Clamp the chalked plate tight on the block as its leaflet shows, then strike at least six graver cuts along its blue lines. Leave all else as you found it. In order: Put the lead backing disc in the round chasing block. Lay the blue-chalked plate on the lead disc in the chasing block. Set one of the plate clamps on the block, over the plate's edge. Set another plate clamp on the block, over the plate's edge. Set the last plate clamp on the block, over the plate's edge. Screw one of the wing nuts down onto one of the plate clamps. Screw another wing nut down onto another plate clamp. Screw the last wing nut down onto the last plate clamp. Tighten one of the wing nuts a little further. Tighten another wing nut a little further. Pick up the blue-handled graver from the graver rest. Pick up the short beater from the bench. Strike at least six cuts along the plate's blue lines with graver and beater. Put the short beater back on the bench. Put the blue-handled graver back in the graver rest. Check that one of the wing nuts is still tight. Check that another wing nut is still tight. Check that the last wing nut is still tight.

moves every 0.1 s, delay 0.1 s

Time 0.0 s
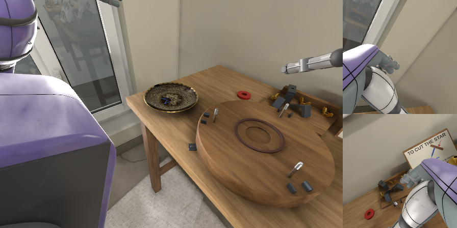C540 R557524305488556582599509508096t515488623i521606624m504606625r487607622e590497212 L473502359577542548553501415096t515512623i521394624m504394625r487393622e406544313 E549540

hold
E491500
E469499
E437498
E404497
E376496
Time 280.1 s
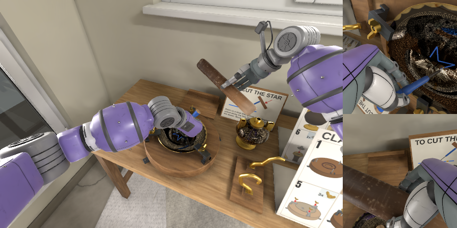C544 R547578365426568499549554568042t515516624i521573625m505573625r487574621e591560281 L517612355517548586428446544009t515467625i525443626m506442625r490457556e429572290 E502545

R427581480
R481519494 L499500500
R556433516
R562429516t504542486m500487496r501494499e521457511
R525474504e509482503
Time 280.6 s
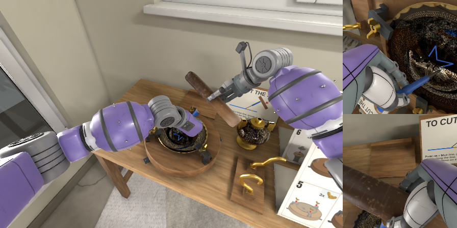C544 R542584364426567500549554568042t515516624i521573625m505574625r487574621e589565280 L517611355517548586428446544009t515467625i525443626m506443625r490457556e430572290 E502545

hold
hold
hold
hold
L501500499
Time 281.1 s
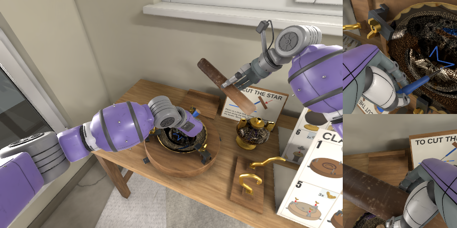C544 R547577365426567499549554568042t516516625i521573625m504574625r488574621e591560281 L517612355517548586428446544009t515467625i525443626m506442625r490457556e429572290 E502545

R501499500 L501499499
Lt500479493i497509497
hold
L500500500
hold
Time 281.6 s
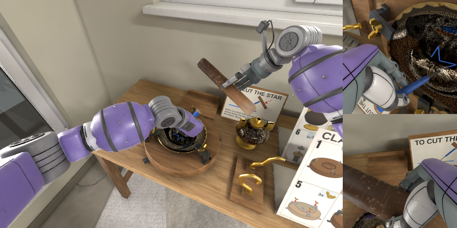C544 R548578365426567499549554568042t516516625i521573625m504574625r488574621e591560281 L517612355517548586428446544010t515467625i524443626m506443625r490457556e429572290 E502545

R499499499
R498499499 L499500501
R498499499500500499500
R497498499500500498500
R473526493
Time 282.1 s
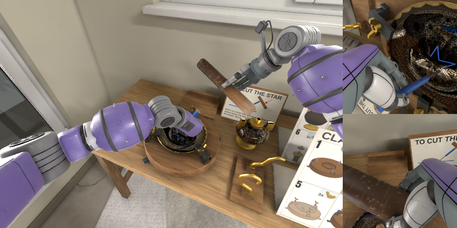C544 R547578365427568499549554568042t516516625i521573625m504574625r488574621e591560281 L517612355517548586428446544010t515467625i524443626m506443625r490457556e429572290 E502545

R431577482
R449558486
R527466507
R567421518
R545450509
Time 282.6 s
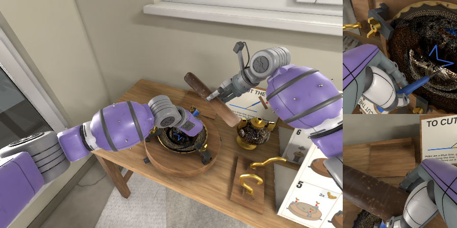C544 R541583364427569501551553568042t516516625i521573625m504574625r488574621e588568279 L517612355517548586428446544010t515467625i524443626m506443625r490457556e430572290 E502545

hold
hold
hold
hold
R502498499 L500499499
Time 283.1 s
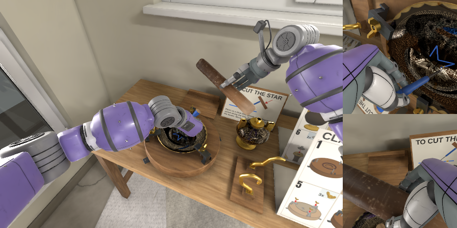C544 R546577365427568499550554568042t516516625i521573625m504574625r488574621e590561281 L517612355517548586428446544010t515467625i524443626m506443625r490457556e429572290 E502545

L499499498
R500498499500500499500
R492507497e501502498
R455552488e488528491
R428583481e475546488
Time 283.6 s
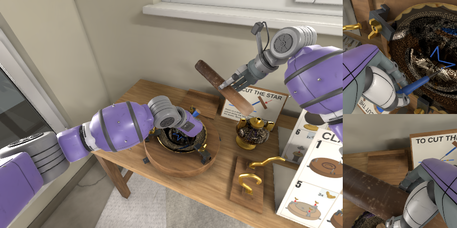C544 R543581364428569500551553568042t516516625i521573625m504574625r488574621e590561281 L517612355517548586428446544010t515467625i524443626m506443625r490457556e429572290 E502545

R483517495e495511497
R554434514e520463509
R562427515
R525474503 Lt499479492i498509496m499511494
hold
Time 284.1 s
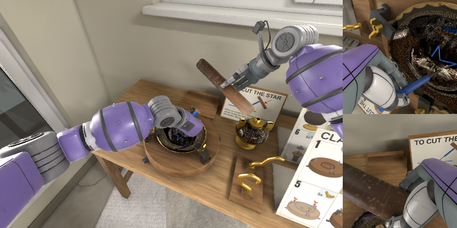C544 R546578365428569500550553568042t516516625i521573625m504574625r488574621e590560281 L517612355517548586428446544010t515468625i524443626m506443625r490457556e428572291 E502545

hold
hold
hold
R500500501 L500499500
R498500502499500501500 L498499501
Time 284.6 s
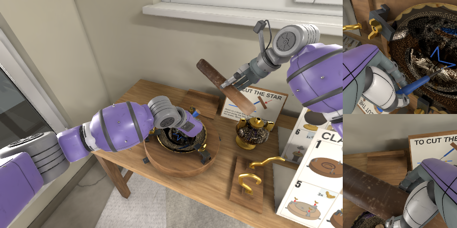C544 R546577365428569499550553568042t516516625i521573625m504574625r488574621e591560281 L517612355517548586428446544010t515468625i523444625m505443624r490457556e429572290 E502545

R497500501 L498500501499499501500
R498500501
hold
hold
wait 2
Lt499479493i499508497
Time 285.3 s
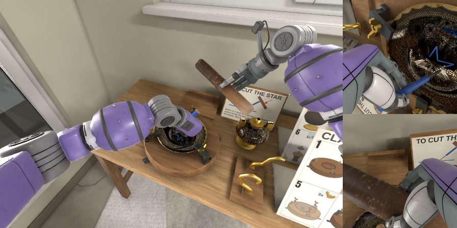C544 R546578365427568499550554568042t516516625i521573625m504574625r488574621e590560282 L516612355516549586428446544010t515468625i523444625m505443624r490457556e429571290 E502545

L499500500
hold
L499500500
hold
hold
R500499498 L500500499
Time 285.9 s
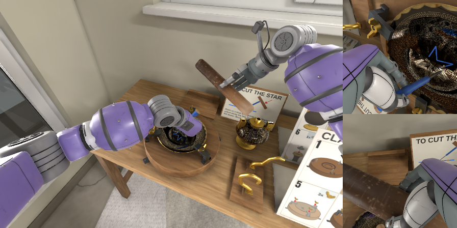C544 R546578365427568499550554568042t516516625i521573625m504574625r488574621e590560281 L516612355516549586428446544010t514468625i524444625m505443625r490457556e429571290 E502545

R501500497500500501500 L500501498
R502501497500501501500
R494509496500501501500
R454552488
R425581482
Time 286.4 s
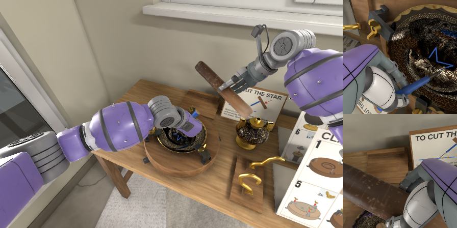C544 R543582364426568500550554567042t516516625i521573625m504574625r488574621e590562280 L516612355516549586428446544010t514468625i524444625m505443625r490457556e429572290 E502545

R483516495
R556435513
R564429514
R527473503 L502501499
hold
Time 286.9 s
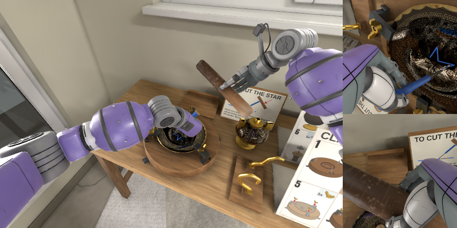C544 R546579364426567500550555567042t516516625i521573625m504574625r488574621e590562280 L516612355516549586428446544009t513467625i524444625m505443624r490457556e428572291 E502545

hold
hold
R501499500
hold
L501500500
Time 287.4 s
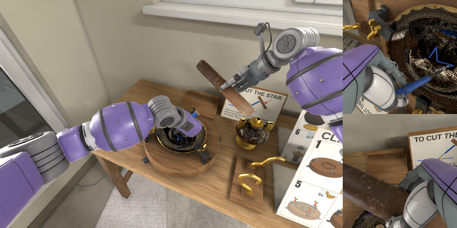C544 R546579364426567499550555567042t516516625i521573625m504574625r488574621e590562280 L516612355516549586428446544009t513467625i524444625m505443624r490457556e429572290 E502545

hold
hold
hold
L500490499t500482495i499507498m501510496
L499480499t500484495i499506498m501509496
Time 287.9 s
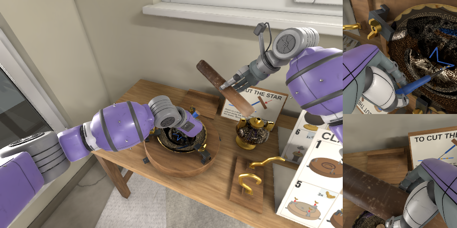C544 R546579364426567499550555567042t516516625i521573625m504574625r488574621e590562280 L516612355516549586428446544009t513467625i524444625m505443624r490457556e429572290 E502545

L495472500496497499500t500485495i499505498
L489471500491493497500t500486496m499508497
L478475500489490496500i499504499
L467482499487489496500t500487497
L460490499486488495500t501488497i499504499
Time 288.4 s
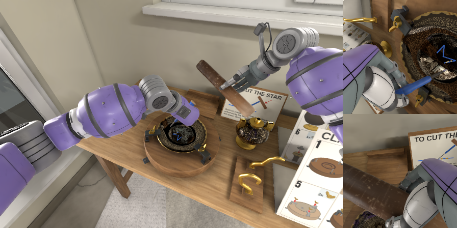C544 R546579364426567499550555567042t516516625i521573625m504574625r488574621e590562280 L509599354509559580421455542010t513468625i524444625m506442625r490457556e425566292 E502545

L459496499486488495500
L457501499486488496500
L458502499486488496500
L459503499486488495500
L458505499486488496500
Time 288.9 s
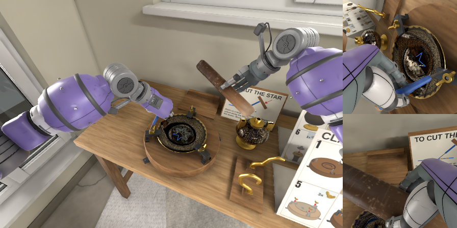C544 R546579364426567499550555567042t516516625i521573625m504574625r488574621e591562280 L486598353499578563410472533010t514468625i524444626m506442625r490457556e412563287 E502545

L457507499486488496500
L458509500486488496500
L460512500487488496500
L461515500487488495500
L464520500486488495500
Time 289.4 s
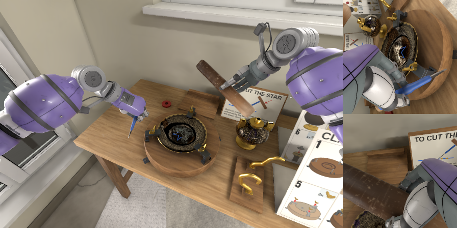C544 R546579364426567499550555567042t516516625i521573625m504574625r488574621e591562280 L464604352494591540402487517010t514468625i524444626m506442625r490457556e402562281 E502545

L466525500486488496500
L472530500486488496500
L478535501487488496500
L485538502487488496500
L491539502487489496500
